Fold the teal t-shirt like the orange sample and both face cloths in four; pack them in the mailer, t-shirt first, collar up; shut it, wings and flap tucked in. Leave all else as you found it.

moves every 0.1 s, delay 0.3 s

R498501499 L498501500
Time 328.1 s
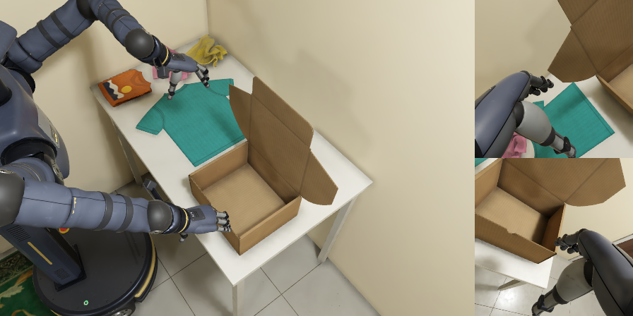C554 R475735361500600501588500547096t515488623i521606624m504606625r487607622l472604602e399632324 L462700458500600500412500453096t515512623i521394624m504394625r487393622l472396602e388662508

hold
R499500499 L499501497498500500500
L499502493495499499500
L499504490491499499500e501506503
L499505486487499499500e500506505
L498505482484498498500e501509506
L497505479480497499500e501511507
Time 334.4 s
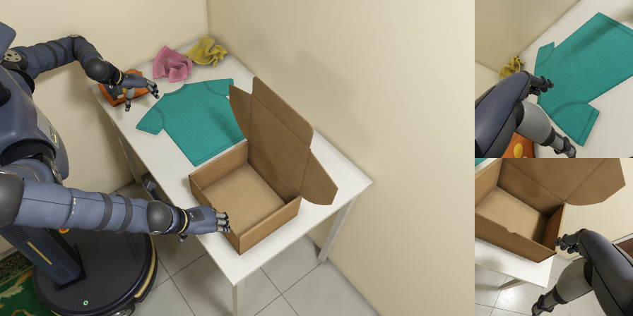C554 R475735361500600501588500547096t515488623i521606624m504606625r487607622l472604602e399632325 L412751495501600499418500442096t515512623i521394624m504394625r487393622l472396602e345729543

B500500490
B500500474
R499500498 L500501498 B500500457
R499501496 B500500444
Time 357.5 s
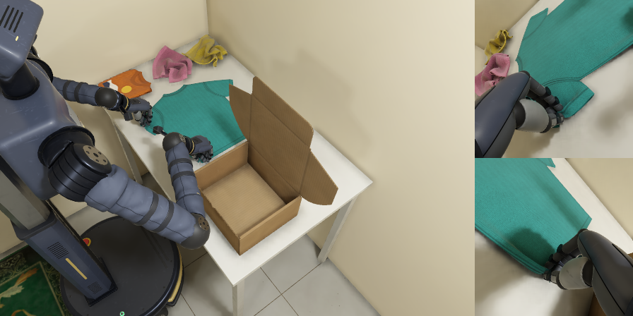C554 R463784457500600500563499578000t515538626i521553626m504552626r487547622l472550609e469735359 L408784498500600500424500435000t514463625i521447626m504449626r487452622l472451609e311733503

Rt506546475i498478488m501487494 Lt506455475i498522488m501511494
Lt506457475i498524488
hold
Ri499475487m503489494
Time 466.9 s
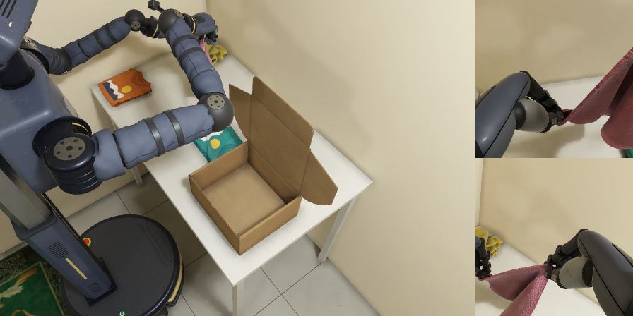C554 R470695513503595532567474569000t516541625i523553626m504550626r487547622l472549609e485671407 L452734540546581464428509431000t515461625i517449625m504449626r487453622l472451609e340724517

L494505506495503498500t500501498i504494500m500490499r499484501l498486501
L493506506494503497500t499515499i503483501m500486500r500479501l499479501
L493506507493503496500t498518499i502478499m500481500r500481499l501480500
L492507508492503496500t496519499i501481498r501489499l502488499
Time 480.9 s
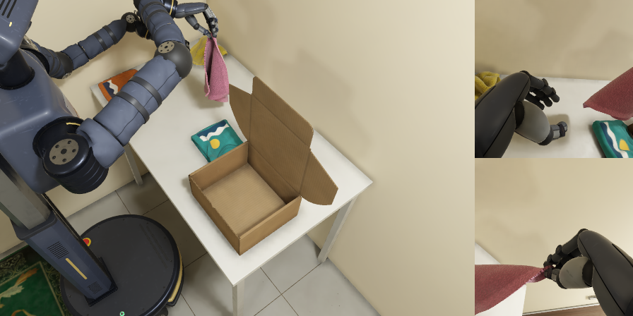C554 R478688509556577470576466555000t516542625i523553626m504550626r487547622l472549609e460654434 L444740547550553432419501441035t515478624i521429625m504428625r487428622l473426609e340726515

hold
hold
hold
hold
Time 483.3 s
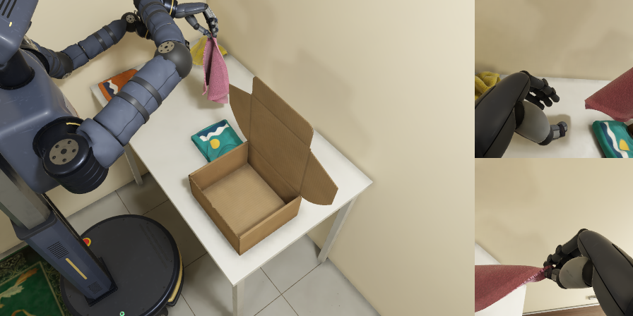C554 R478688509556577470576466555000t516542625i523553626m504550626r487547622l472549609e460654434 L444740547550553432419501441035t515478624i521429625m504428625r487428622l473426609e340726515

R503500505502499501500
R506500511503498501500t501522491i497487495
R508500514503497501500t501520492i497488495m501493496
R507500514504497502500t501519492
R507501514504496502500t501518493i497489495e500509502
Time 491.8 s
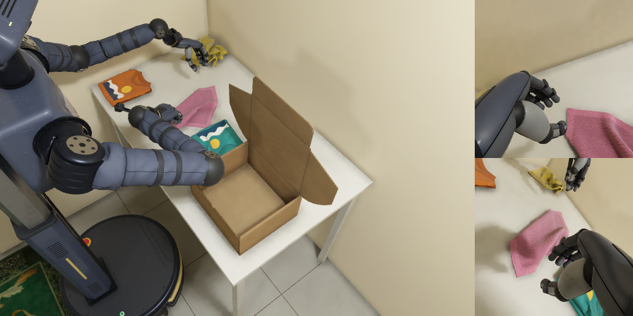C554 R434763478505599511543488590032t515523625i521570625m504570625r488571622l472573609e479710393 L461757551523594474425501434033t515477624i521429626m504429626r487429621l473427609e356722519

R515489495496504501500 L510513497507496507500
R516490495497504502500 L509513497507496507500
R516491496498504502500 L509511497506497506500
R516492496498504501500e507489496 L509511497506498506500
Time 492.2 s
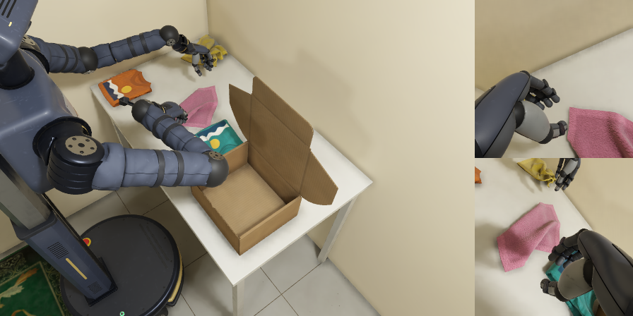C554 R439759474503600507548493587032t515523625i521570625m504570625r488571622l472573609e481707390 L465762550514598484427499432033t515477624i521429626m504429626r487429621l473427609e363723517

R515493497497503501500 L508511497505498506500
R514494498498503501500 L507510498504498505500
R511495499498502501500 L505508498504498504500
R506498499 L503504498
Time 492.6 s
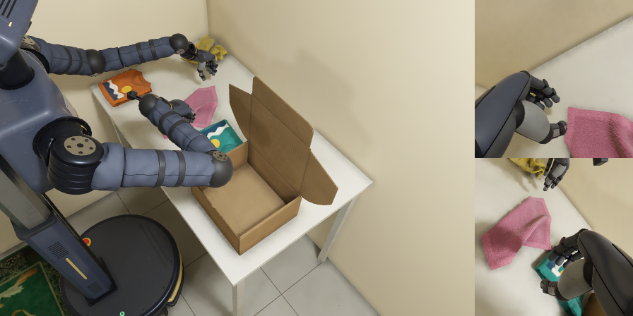C554 R446755472501600503554497584032t515523625i521570625m504570625r488571622l472573609e484703388 L468768549505600494431499428033t515477624i521429626m504429626r487429621l473427609e371723514

R502499499
L500500500
hold
L500501500500499500500
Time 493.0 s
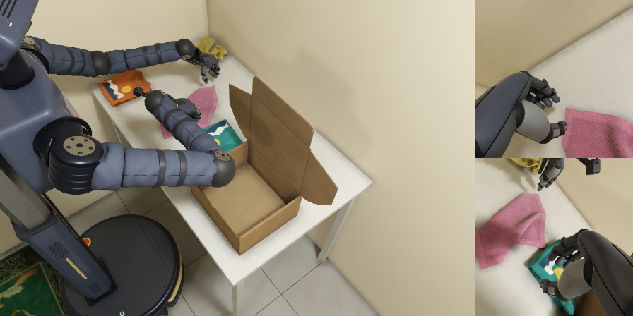C554 R451753472500600500556500583032t515523625i521570625m504570625r488571622l472573609e486700386 L471771549499600499433499426033t515477624i521429626m504429626r487429621l473427609e376723512

L501503500500498500500
L501506500500497500500
L502509500500495500500
L501512501500494500500
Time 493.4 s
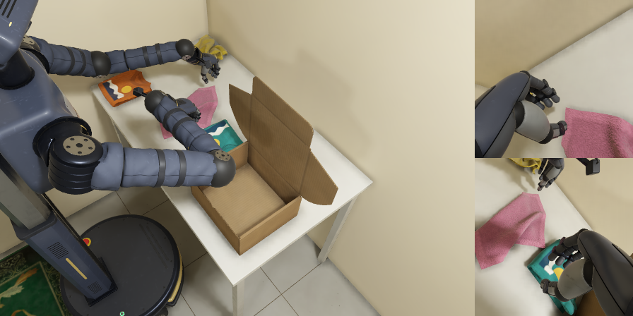C554 R451753472500600500556500583032t515523625i521570625m504570625r488571622l472573609e486700386 L471771549499600499433499426033t515477624i521429626m504429626r487429621l473427609e376723512

L501514501500494500500
L501515501500494500500
R500500500 L501515500501495500500
L501514499
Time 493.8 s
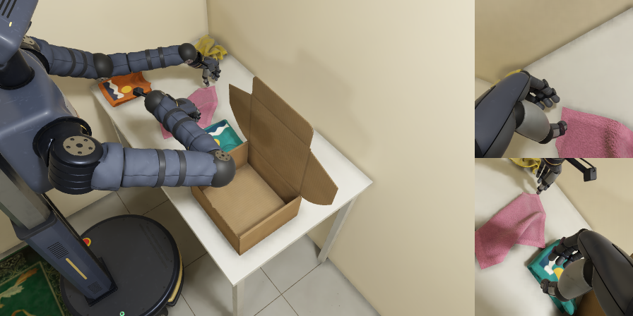C554 R451753472500600500556500583032t515523625i521570625m504570625r488571622l472573609e486700386 L471776549499600499439499421033t515477624i521429626m504429626r487429621l473427609e378724510

L500513500500499500500
L499511500
L500507500
hold
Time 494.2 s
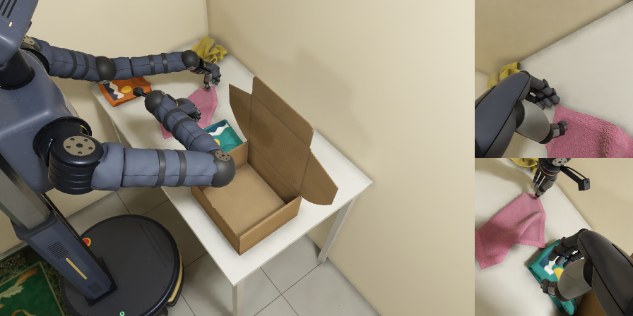C554 R451753472500600500556500583032t515523625i521570625m504570625r488571622l472573609e486700386 L472782549499600499444499417033t515477624i521429626m504429626r487429621l473427609e380725507

hold
hold
L499501499t500495500i500506500m500505500r500504500l500504500
Li500507500m500506500r500505500
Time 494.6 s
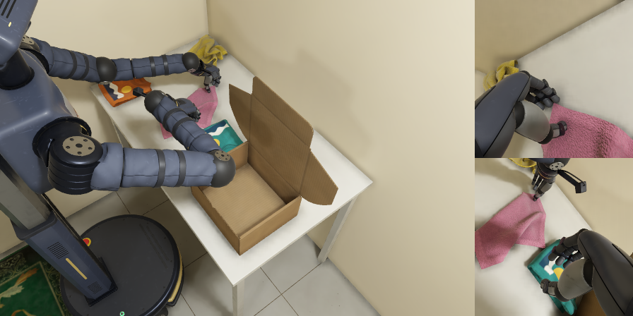C554 R451753472500600500556500583032t515523625i521570625m504570625r488571622l472573609e486700386 L472785549499600499444499417033t515477624i521429626m504429626r487429621l473427609e381725506

L498501498t500495500i500507500m500506500r500505500l500505500
Lt500495500i500507500m500506500r500505500l500505500
L499502499t500495500i500507500m500506500r500505500l500505500
L499502499t500495500i500507500m500506500r500505500l500506500
L498501498t500494499i500508499m500506499r500505500l500506500
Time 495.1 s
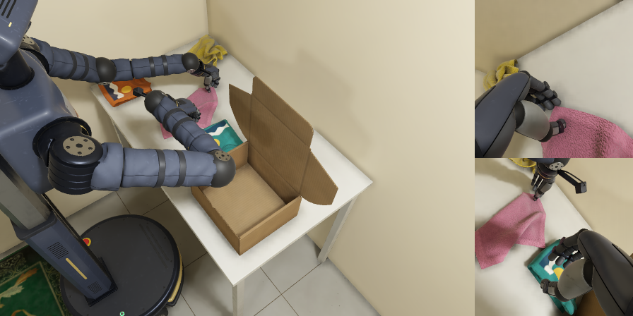C554 R451753472500600500556500583032t515523625i521570625m504570625r488571622l472573609e486700386 L471784548499600499444499417022t515473624i521436626m504435626r487434622l472432609e381725506

Lt501494499i500508499m500506499r500505500l500506500
L498502499t500494499i500507499m500506499r500505500l500506500
Lt500496500i500506499m500505500r500505500l500506500
L499501498t500496500i500505499m500505500r500505500l500506500
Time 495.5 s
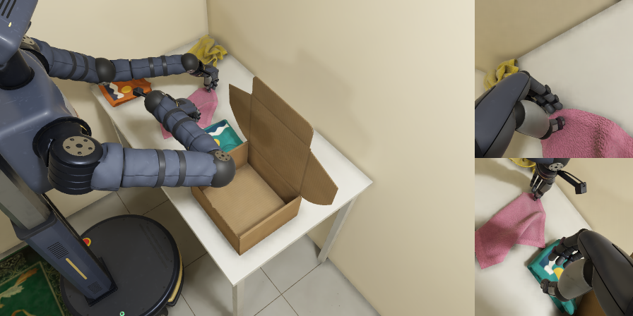C554 R451753472500600500556500583032t515523625i521570625m504570625r488571622l472573609e486700386 L471784548499600499444499417009t515468624i521445626m504443625r487440622l472439610e380726506

L499501498t500496500m500505500r500505500l501506500
Lt500495500m500505500r500505500l501506500
Lt500494500r500505500
Lt500493500r500505500
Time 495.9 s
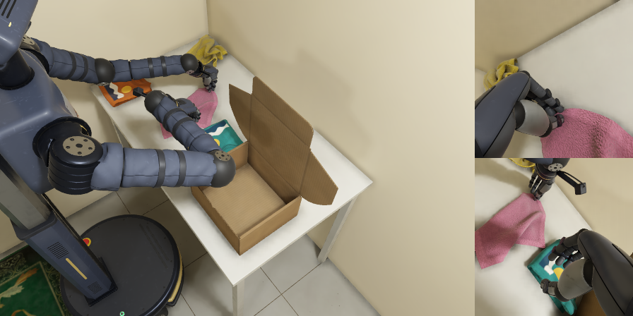C554 R451753472500600500556500583032t515523625i521570625m504570625r488571622l472573609e486700386 L471784547499600499444499417000t515464624i522450626m504449625r487446622l472446610e379726506

L499502500t501494498i499504498m500504498
Lt502486495i499507497m501506497
Lt502480492i498510496m501508496
Lt502480492i498509496
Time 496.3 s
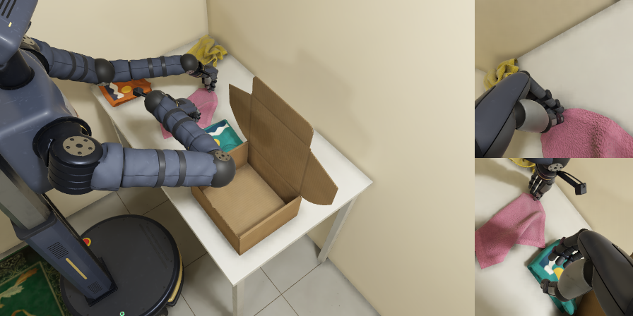C554 R451753471500600500556500583032t515523625i521570625m504570625r488571622l472573609e486700386 L470784547500600499444499417000t514463626i522451625m504450627r487452622l473451610e379726506

hold
hold
hold
L498498501i501510496
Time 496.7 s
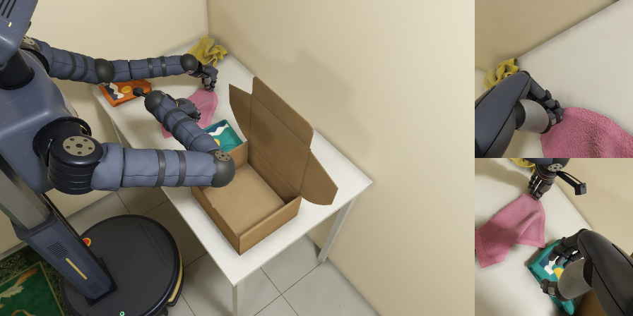C554 R451753472500600500556500583032t515523625i521570625m504570625r488571622l472573609e486700386 L470784547500600499444499417000t514460624i520453624m503451627r487453622l473451610e379726506

L498495501500501500500
L498492502e495497507
L498490502501501499500
L499488502501502499500t504483494
L498489501
